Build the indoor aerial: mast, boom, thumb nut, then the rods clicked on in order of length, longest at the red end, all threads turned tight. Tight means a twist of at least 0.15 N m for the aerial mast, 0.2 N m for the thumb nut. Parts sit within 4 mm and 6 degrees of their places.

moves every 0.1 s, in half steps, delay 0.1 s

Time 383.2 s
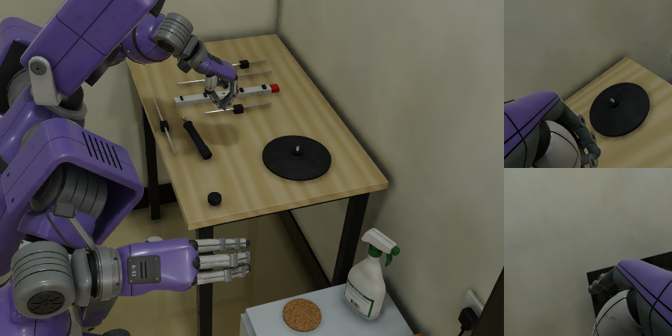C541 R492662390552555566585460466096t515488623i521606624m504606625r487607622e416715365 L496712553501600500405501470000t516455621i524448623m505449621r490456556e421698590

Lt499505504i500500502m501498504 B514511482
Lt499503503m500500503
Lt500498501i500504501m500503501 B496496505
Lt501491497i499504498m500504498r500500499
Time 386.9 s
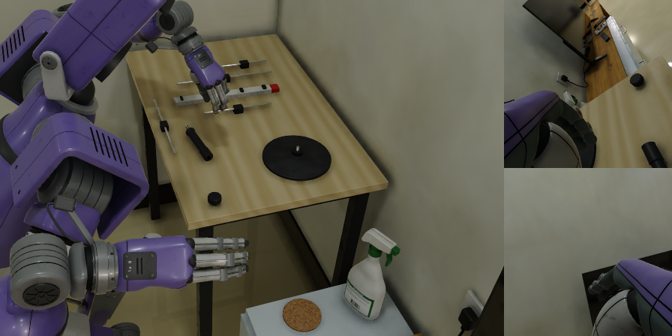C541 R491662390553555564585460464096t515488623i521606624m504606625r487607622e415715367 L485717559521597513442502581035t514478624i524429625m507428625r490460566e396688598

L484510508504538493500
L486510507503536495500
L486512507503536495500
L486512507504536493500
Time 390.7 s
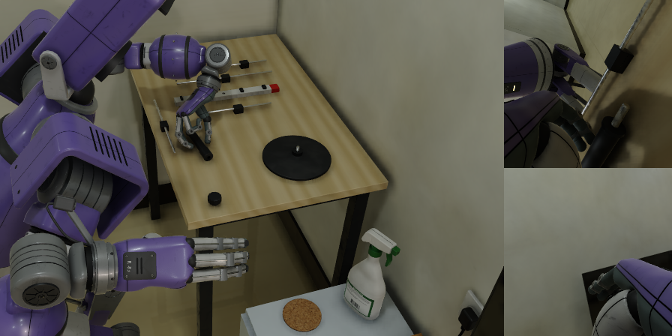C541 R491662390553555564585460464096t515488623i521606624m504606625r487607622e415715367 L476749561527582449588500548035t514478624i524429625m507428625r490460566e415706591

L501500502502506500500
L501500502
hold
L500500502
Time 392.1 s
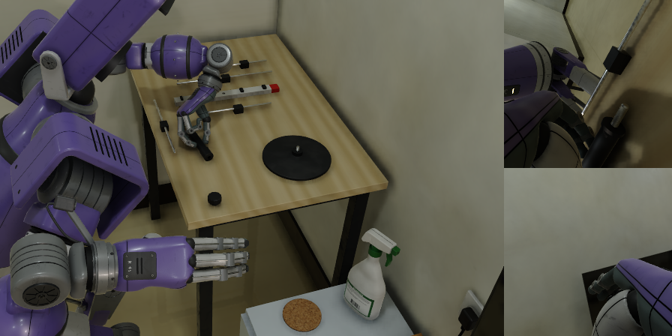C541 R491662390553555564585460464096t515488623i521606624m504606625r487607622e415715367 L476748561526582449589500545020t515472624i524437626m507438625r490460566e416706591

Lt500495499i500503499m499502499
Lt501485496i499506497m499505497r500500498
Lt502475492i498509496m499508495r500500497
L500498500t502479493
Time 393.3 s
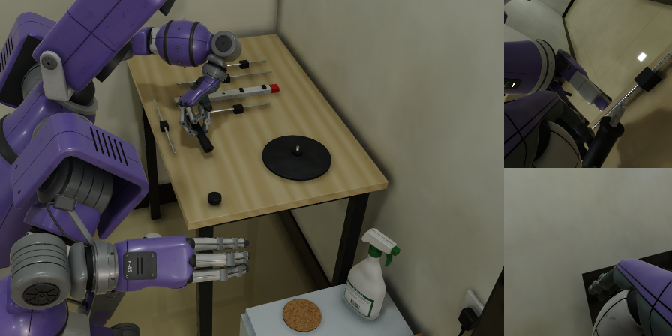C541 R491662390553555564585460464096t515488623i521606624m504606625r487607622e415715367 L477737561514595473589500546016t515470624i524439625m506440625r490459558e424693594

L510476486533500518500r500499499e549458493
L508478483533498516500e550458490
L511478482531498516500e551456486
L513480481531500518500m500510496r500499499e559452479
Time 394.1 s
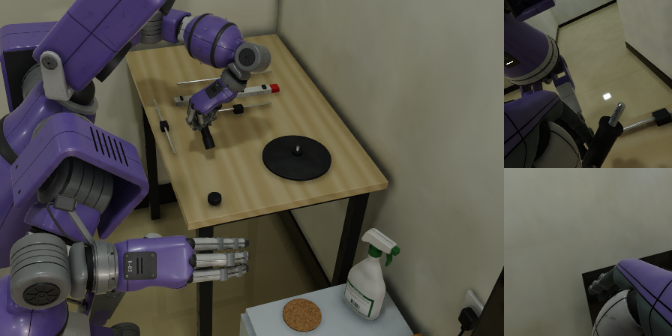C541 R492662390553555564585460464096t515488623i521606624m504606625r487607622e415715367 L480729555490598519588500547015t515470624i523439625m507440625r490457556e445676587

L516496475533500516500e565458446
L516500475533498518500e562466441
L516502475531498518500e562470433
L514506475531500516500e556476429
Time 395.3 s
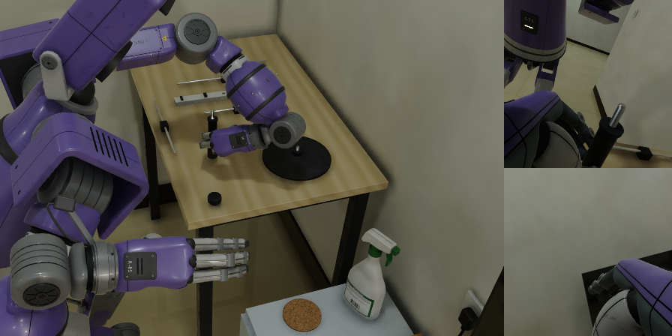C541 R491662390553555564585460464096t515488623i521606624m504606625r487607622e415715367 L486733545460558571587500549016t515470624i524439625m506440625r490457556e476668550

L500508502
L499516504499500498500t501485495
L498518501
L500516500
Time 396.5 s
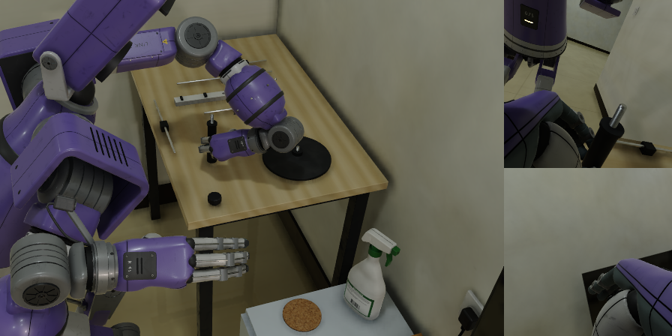C541 R491662390553555564585460464096t515488623i521606624m504606625r487607622e415715367 L486737546461559571587499549017t515471624i524439625m506440625r490457556e476671550

Lt500502500i500498500m500498500
Lt500502500i500498500m500497500
Lt500505500i500493500m500493500r500501502
Lt500507500i500492500m500491500r500501505
Lt500504500i500493500r500501505
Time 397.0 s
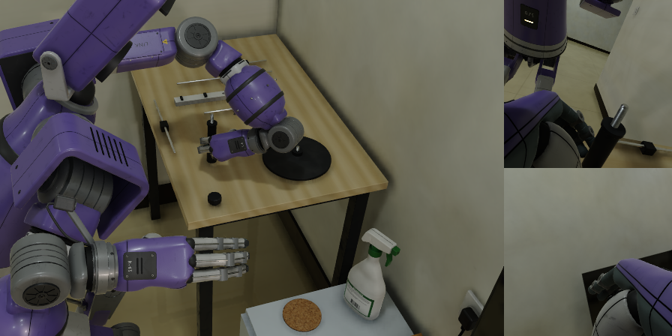C541 R491662390553555564585460464096t515488623i521606624m504606625r487607622e415715367 L486737546461559571587499549024t515474624i524435625m506435625r490457556e476671550

Lr500501506
Lr500501505
Lr500501504
Lr500501503
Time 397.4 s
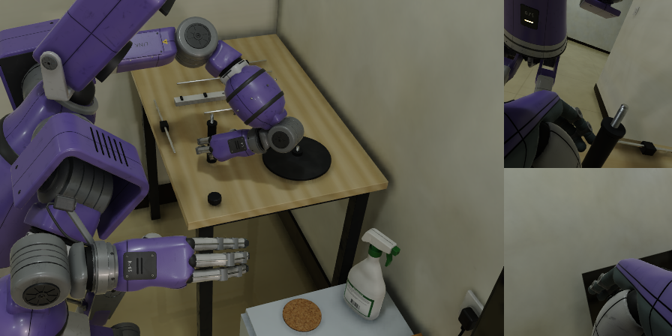C541 R491662390553555564585460464096t515488623i521606624m504606625r487607622e415715367 L486737546461559571587499549035t515478624i524428625m506428625r490459564e476671550

hold
L500498498
L507492489
L514480477e507490479
L519466464e514474458
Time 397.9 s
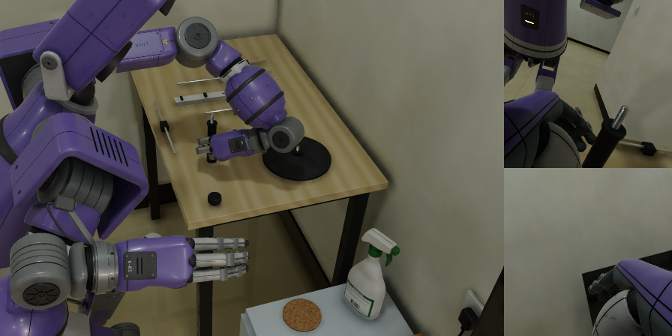C541 R491662390553555564585460464096t515488623i521606624m504606625r487607622e415715367 L487736544461559571587499549035t515478624i524428625m506428625r490460566e476670548

L523454458e516458442
L521440466e508446449
Re500502500 L514432475e501436453
L508438483e498440456
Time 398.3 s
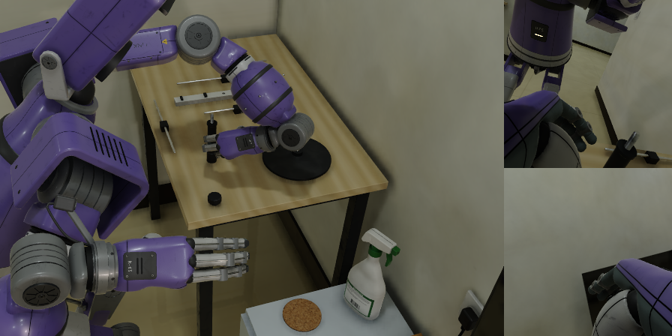C541 R492662390553555564585460464096t515488623i521606624m504606625r487607622e415715367 L492724537461559571587499549035t515478624i524428625m506428625r490460566e478659537

L505452487e497454462
L503474495e498474475
Le499490487
L500500500
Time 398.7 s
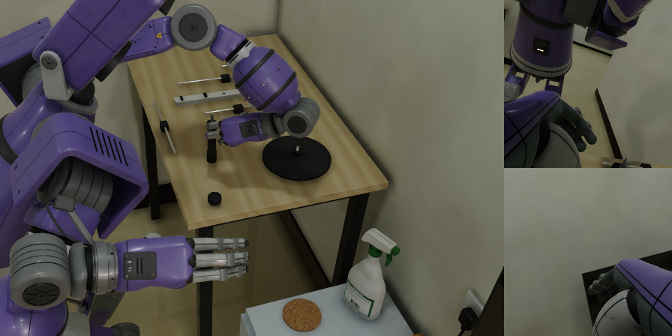C541 R491662390553555564585460464096t515488623i521606624m504606625r487607622e415715367 L492716534461559571587499549035t515478624i524428625m506428625r490460566e477652531

hold
L500498500500498500500t500501500i500499500m500498500
L501496504495486497500
L501492506489474493500e493502546
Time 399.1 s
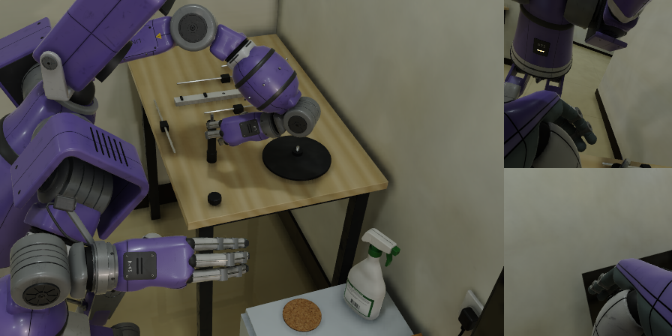C541 R491662390553555564585460464096t515488623i521606624m504606625r487607622e415715367 L492716534460560570587499550036t515479624i524428625m506427625r490460566e477652533

L500488508487468493500e488502557
L500488510488466491500e487504561
L500490508488466489500e481500561
L498490510488466489500e478502565
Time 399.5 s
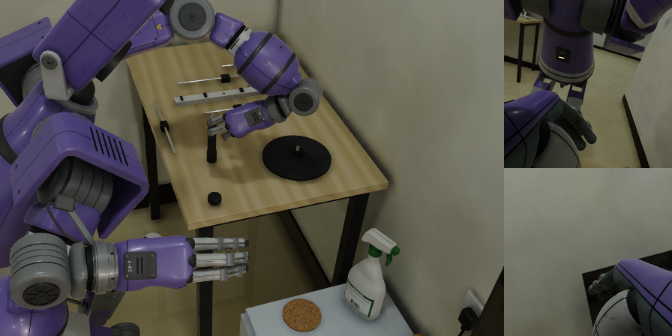C541 R491662390553555564585460464096t515488623i521606624m504606625r487607622e415715367 L492714535449568553572500570037t515479624i524427625m506427625r490460566e474652546

L498488510490466489500e475500562
L498490510491466487500e470500563
L498490510491466485500e464496563
L495490511493466486500e460498564
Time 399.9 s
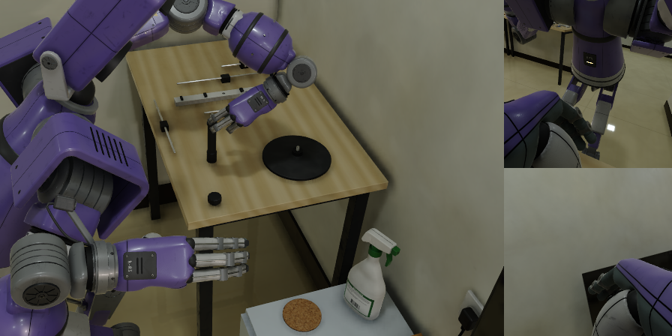C541 R491662390553555565585460464096t515488623i521606624m504606625r487607622e415715367 L492712536445575536555500584037t515479624i524427625m506426625r490460566e470652556

L495490511493468486500e458502562
L495490511493466486500e454506563
L496490509495466486500e450508560
L496492509496468484500e449508556
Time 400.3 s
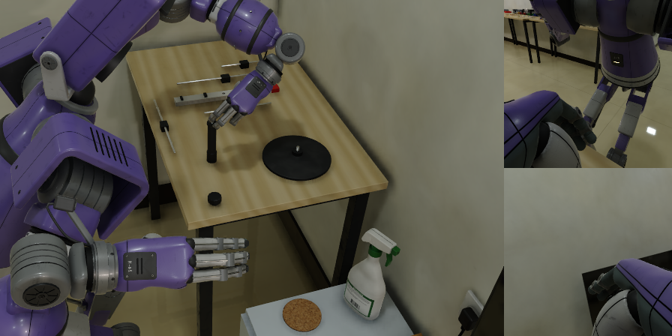C541 R491662390553555565585460464096t515488623i521606624m504606625r487607622e415715367 L491710538447583516529500596037t515479624i524427625m506426625r490460566e458653573

L493492511496466484500e445508555
L493490511498466485500e443506550
L493492511499466485500e439512549
L493494511499468485500e442516543
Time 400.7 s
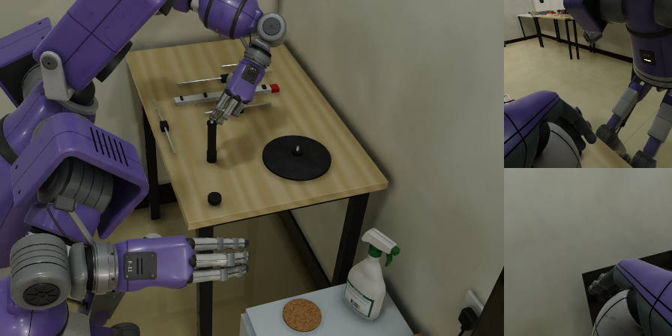C541 R491662390553555565585460464096t515488623i521606624m504606625r487607622e415715367 L490708540454589503507500600037t515479624i524427625m506426625r490460566e449654581

L493496513500466484500e436518542
L491496510502466484500e435518538
L493494511502466484500
L493494511504466484500
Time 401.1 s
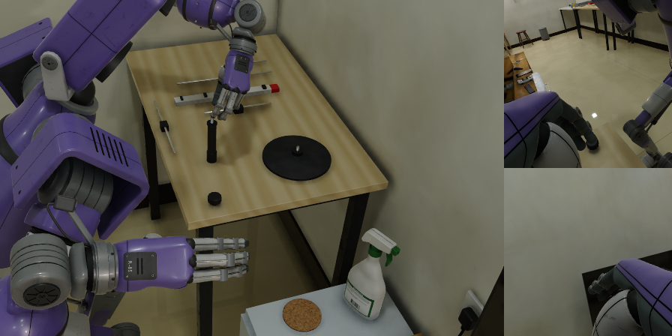C541 R491662390553555565585460464096t515488623i521606624m504606625r487607622e415715367 L489707542467594493479500598037t515479624i524427625m506426625r490460566e432658592

L491496510506468485500
L491498510506468485500e439514520
L491500510505466487500
L491502510507466487500
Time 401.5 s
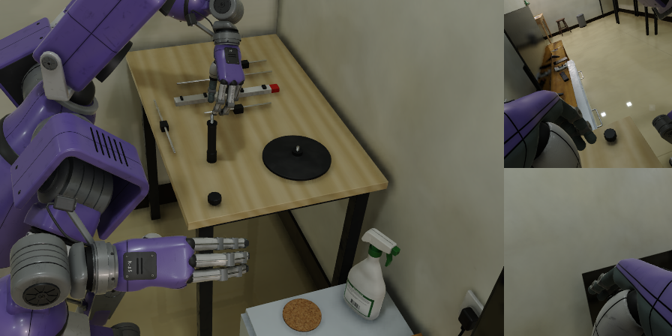C541 R491662390553555565585460464096t515488623i521606624m504606625r487607622e415715367 L488707544478597490458500591037t515479624i524427625m506426625r490460566e422659596

L492504508509468488500
L492504508509466488500
L492506506509466488500e453516507
L495508505511468488500e462516505
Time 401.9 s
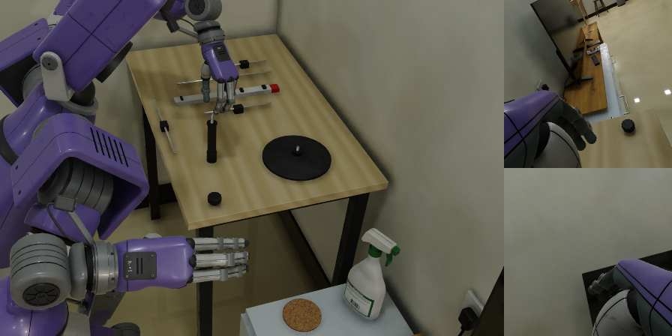C541 R491662390553555564585460464096t515488623i521606624m504606625r487607622e415715367 L486707546490599492436500577037t515479624i524427625m506426625r490460566e410661598

L497510503513466489500e470514503
L498508501511468490500e475510502
L498504500505482495500e489510502
L500502500502494499500
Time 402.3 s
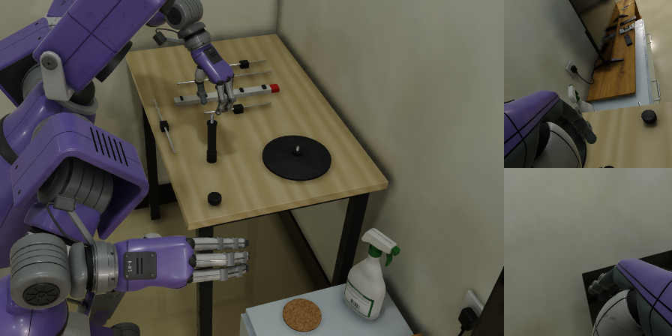C541 R491662390553555564585460464096t515488623i521606624m504606625r487607622e415715367 L486709547500600499418500557037t515479624i524427625m506426625r490460566e403664599

L500502500
hold
L500504500
L500522502
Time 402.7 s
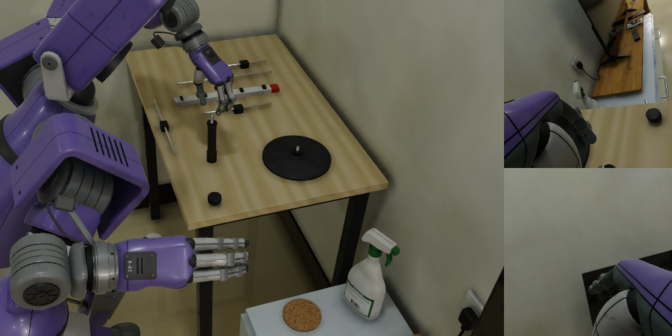C541 R491662390553555564585460464096t515488623i521606624m504606625r487607622e415715367 L486710547500600500418500557037t515479624i524427625m506426625r490460566e403665599

L499544504
L499558504
L500558502
L500552500
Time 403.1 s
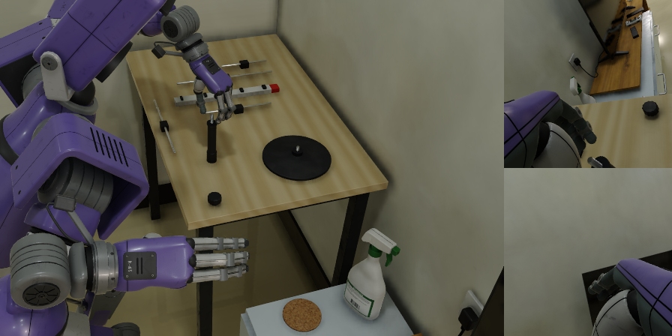C541 R491662390553555564585460464096t515488623i521606624m504606625r487607622e415715367 L486718547500600500418500557037t515479624i524427625m506426625r490460566e402667599

L500542500
L500522500
L500508500
hold
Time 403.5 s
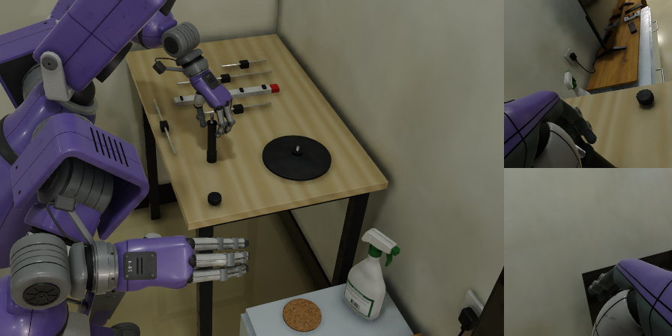C541 R491662390553555564585460464096t515488623i521606624m504606625r487607622e415715367 L486727547500600500418500557037t515479624i524427625m506426625r490460566e403670599

hold
Lt500498500i500502500m500502500
Lt500496500i500504500m500504500
Li500504500
Lt500496500i500504500m500504500
Li500504500m500504500
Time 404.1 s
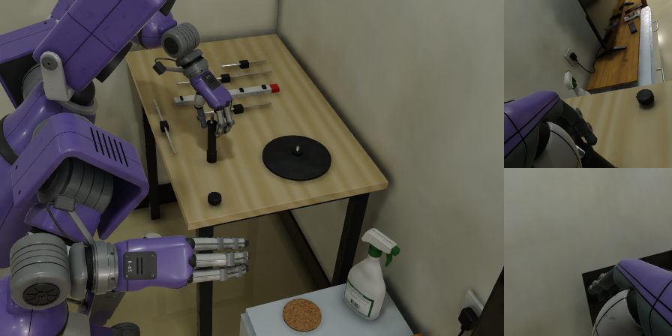C541 R491662390553555564585460464096t515488623i521606624m504606625r487607622e415715367 L486727547500600500418500557030t515476624i524431625m506430625r490460566e403670599

Lt500497500i500504500m500504500
Lt500497500i500504500m500504500
Li500504500m500504500
Lt500497500i500504500m500504500
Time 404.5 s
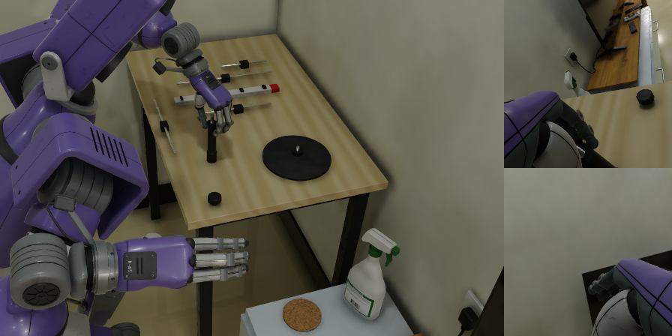C541 R491662390553555564585460464096t515488623i521606624m504606625r487607622e415715367 L486727547500600500418500557023t515473624i524435625m506434625r490460566e403670599

Lt500497500i500505500m500504500
Lt500497500i500505500m500504500
Lt500501500i500503500m500499500
Lt501490497i499504498m500504498r500500499
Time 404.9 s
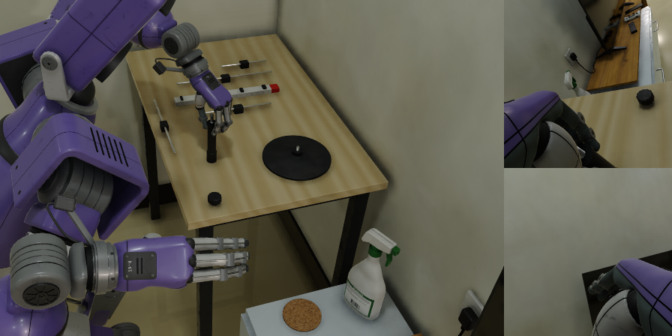C541 R491662390553555564585460464096t515488623i521606624m504606625r487607622e415715367 L486727547500600500418500557017t515471624i524440626m506439625r490460566e403670599

Lt502479493i498508496m499508496r500500497
L500496500t502475492i498510496m499510496
L500478500t502482494i498508497m499508497r500500497e498490501
L500460500i498510497m500509496r500500497e498484500
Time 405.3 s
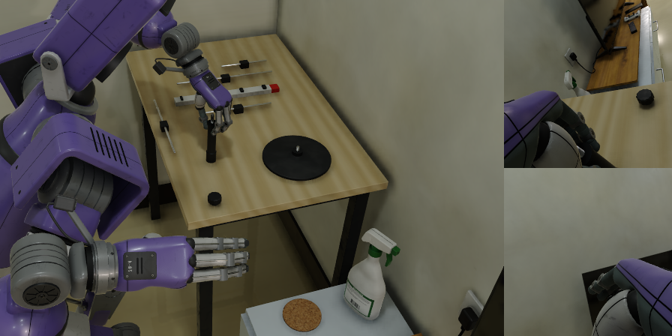C541 R491662390553555564585460464096t515488623i521606624m504606625r487607622e415715367 L486726547500600500418500557014t515468624i524440625m506439625r490460563e403669599

L500450500t502482494r500500497e497482497
L500448500t502481493i498511496m500510496r500500497
L500466500t502478492i498513495m500511495r500500497
Lt502475490i497514494m500513494
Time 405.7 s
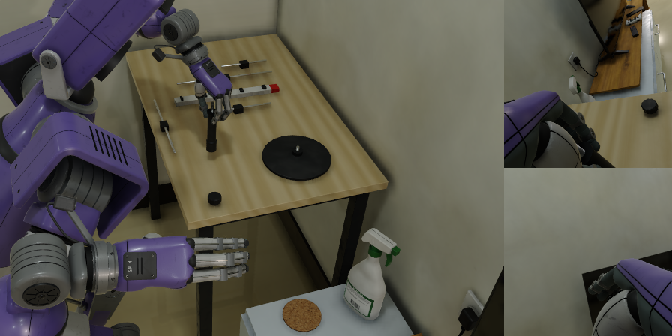C541 R491662390553555564585460464096t515488623i521606624m504606625r487607622e415715367 L486716547500600500418500557014t515468624i524440625m506439625r490460560e402666599

Li497513495r500499498
hold
L501498504t503475490r500499499
L511486523
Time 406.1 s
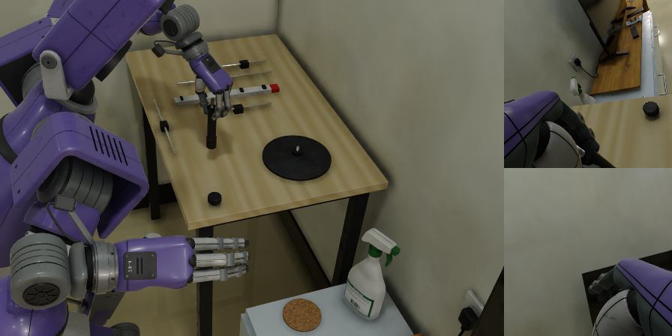C541 R491662390553555564585460464096t515488623i521606624m504606625r487607622e415715367 L486715547500600500418500557014t515468624i523440625m507439625r490459557e402666599

L524476547r500499499
L535478568
L540488582
L536502573r499499499
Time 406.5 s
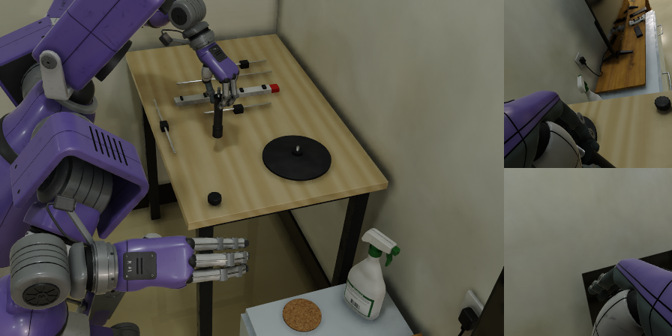C541 R491662390553555564585460464096t515488623i521606624m504606625r487607622e415715367 L490712557500600500418500557014t515468624i523440625m507439625r490458557e403666599

L527510556500500500500
L515508532
hold
L500500500
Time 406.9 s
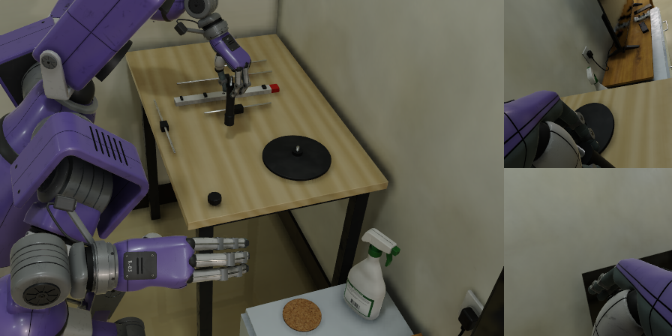C541 R492662390553555564585460464096t515488623i521606624m504606625r487607622e415715367 L496713569500600499418500557014t515468624i523440625m507439625r489457556e406667599

hold
hold
B501503495
B502508486
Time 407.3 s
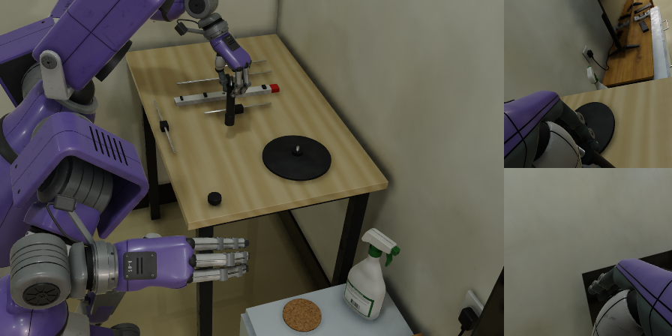C541 R491662390553555564584460464096t515488623i521606624m504606625r487607622e415715368 L497713569500600500418500557014t515468624i523440625m507439625r489457556e406667599

B504514476
B506520468
B508525461
B509528454
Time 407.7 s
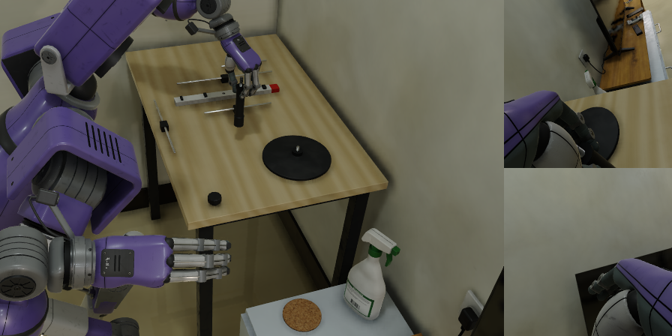C541 R483662390559555559581460456096t515488623i521606624m504606625r487607622e405715375 L505713568500600500423500564014t515468624i523440625m507439625r489457556e418666606

B510531448
B512534444
B512535442
B512535442
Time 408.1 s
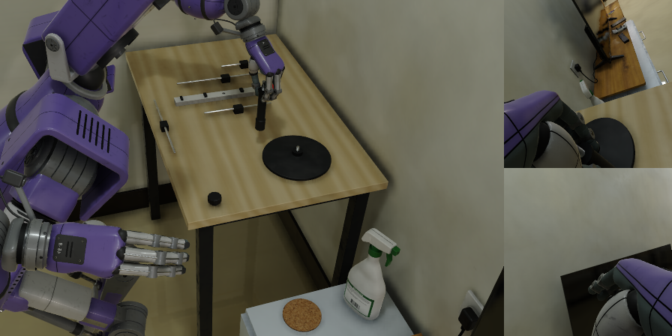C541 R469662393568555549572460444096t515488623i521606624m504606625r487607622e390715390 L520713564500600500435500576014t515468624i523440625m507439625r489457556e440666616

B511534443
B511532447
B510530451
B508526458
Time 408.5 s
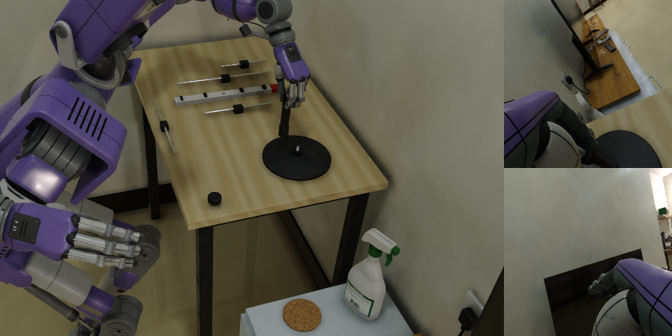C541 R457662396574555538563460434096t515488623i521606624m504606625r487607622e380715403 L533713558500600500447500585014t515468624i523440625m507439625r489457556e459666621

B506520466
B505515474
B503510483
B501504493
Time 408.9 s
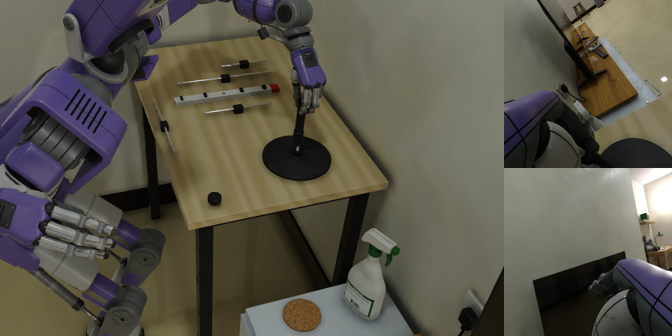C541 R450662400578555530556460428096t515488623i521606624m504606625r487607622e372715417 L541713554500600500456500590014t515468624i523440625m507439625r489457556e476666624

hold
hold
hold
hold
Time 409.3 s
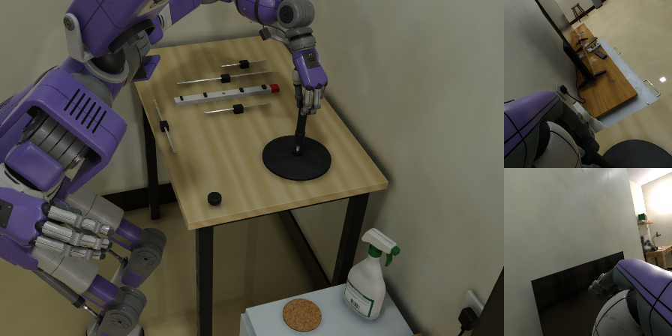C541 R449662400578555530556460427096t515488623i521606624m504606625r487607622e372715417 L541713553500600500456500590014t515468624i523440625m507439625r489457556e477666624

hold
hold
L498506500
L497512497
L499514498498500500500
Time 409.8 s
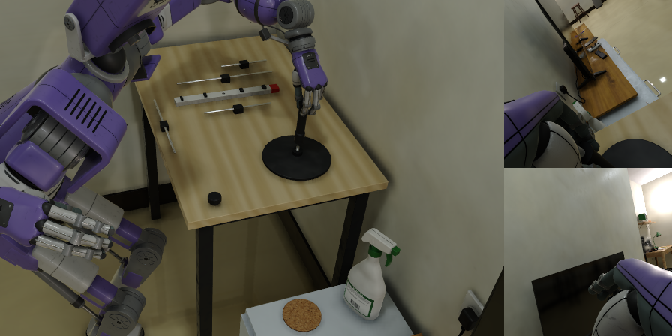C541 R450662400578555530556460427096t515488623i521606624m504606625r487607622e372715417 L541714553500600500456500590014t515468624i523440625m507439625r489457556e476667624

L498512500
L498510500
L500508500
L500510500
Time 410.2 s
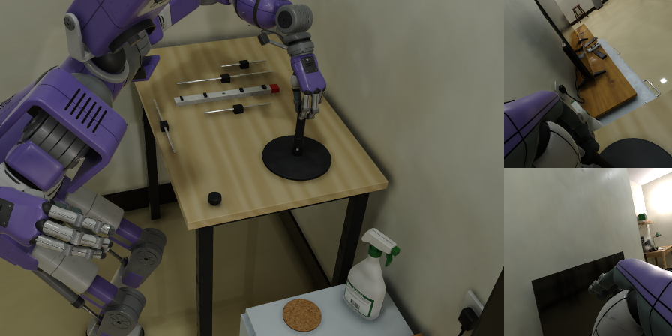C541 R450662400578555530556460427096t515488623i521606624m504606625r487607622e372715417 L541716553500600499456501590014t515468624i523440625m507439625r489457556e476668624

L500510500
L500510500
L500510500
hold
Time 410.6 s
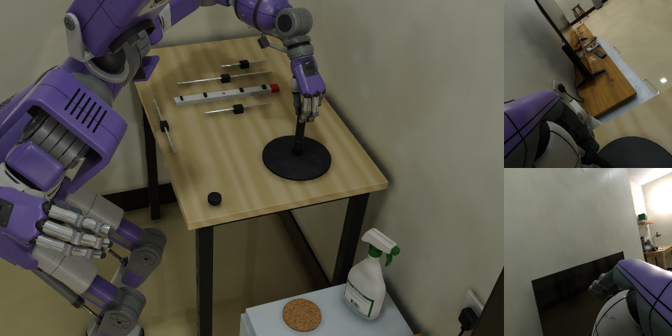C541 R449662400578555530556460427096t515488623i521606624m504606625r487607622e372715417 L541718553500600499456501590014t515469624i523440625m507440624r489457556e476668624

hold
L500504500502500500500t503470487i498514494m498514493
L500504498502506500500t504467485i498516493m498516492
L500504498502540500500t504466484
L500504500502576500500m500515493
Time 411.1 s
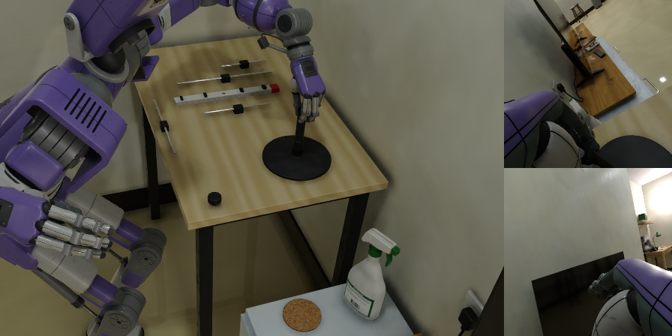C541 R449662400578555530556460427096t515488623i521606624m504606625r487607622e372715417 L540719553500600500460500592013t515468624i524441625m505440624r489457556e478668623

L500504498502598500500i497515494
L500504498500608500500
L500504498500612502500
L500504498500612502500
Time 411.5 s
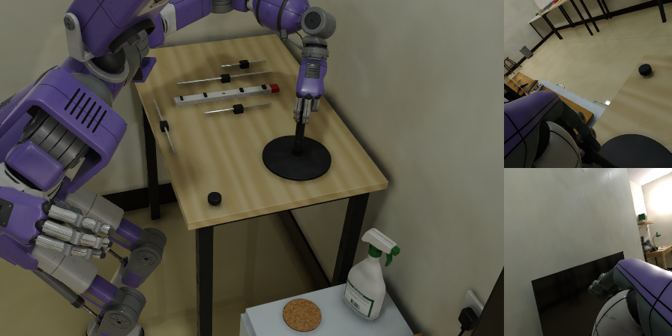C541 R449662400578555530556460427096t515488623i521606624m504606625r487607622e372715417 L541719553501600500521500598012t516468623i525441625m505440624r489457556e488670616

L500504498502614500500e568492418
L499504498502612500500
L499504498502612500500t502467485e548488423
L499504496502612500500e539464425
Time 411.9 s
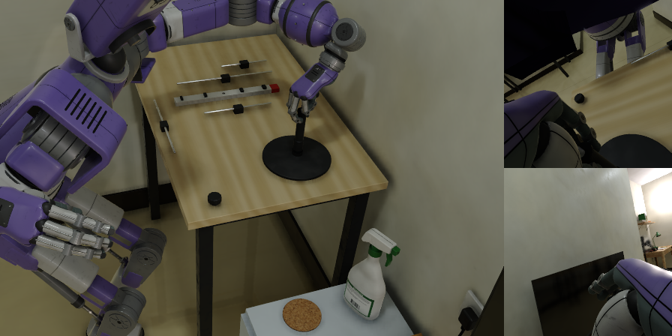C541 R449662400578555530556460427096t515488623i521606624m504606625r487607622e372715417 L541719553500600500591500542012t517468623i525441625m505440624r489457556e504669595

L499502496502612500500e526448434
L499502498502612500500e517450449
L499502498502578500500
L499502498500534500500
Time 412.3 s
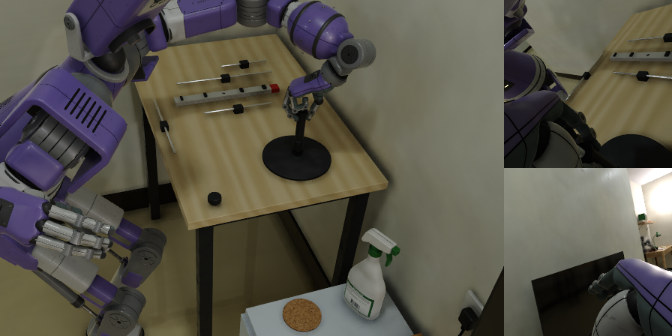C541 R450662400578555530556460427096t515488623i521606624m504606625r487607622e372715417 L541719553500600500596500471012t517468624i525441625m505440624r489457556e508661586

Lt500467485
hold
Lt500470486i496514494m500514493
Lt500486495i498506498m500507497
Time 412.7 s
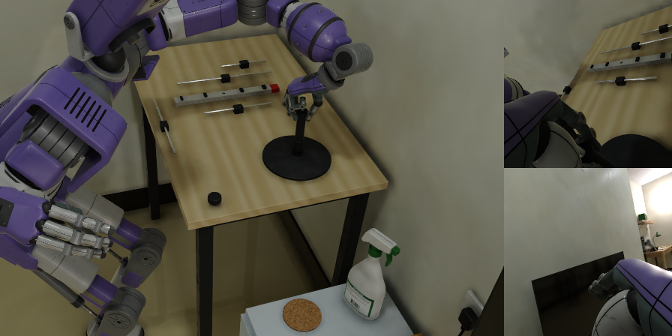C541 R450662400578555530556460427096t515488623i521606624m504606625r487607622e372715417 L541719553500600500590500457012t517468623i525441625m505440624r489457556e508660585

Lt501500500i501500500m499500500
L499500498500494500500t500501500i501499500m500499500
L499500498500486500500t500501500i500498500m500498500
L500502500500458500500t500501500i499498500m500497500e498500508
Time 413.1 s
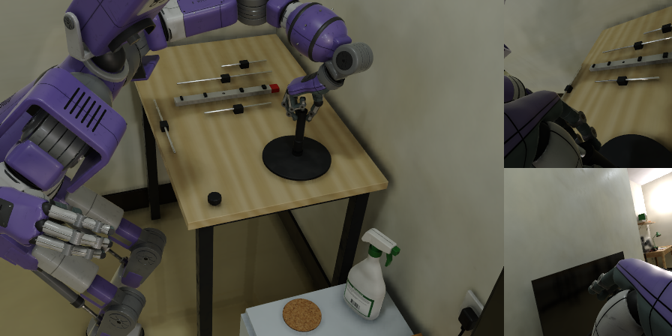C541 R450662400578555530556460427096t515488623i521606624m504606625r487607622e372715417 L541719553500600500593500462017t517470624i526439625m505439625r489457556e508660585

L500502500500420500500t500503500i500497500m500496500
L500500500500396500500t500503500i500497500m500497500e484506541
L500500502498394500500
Re501500496 L500498502498392500500t499501500i499498500r500502504e463502567
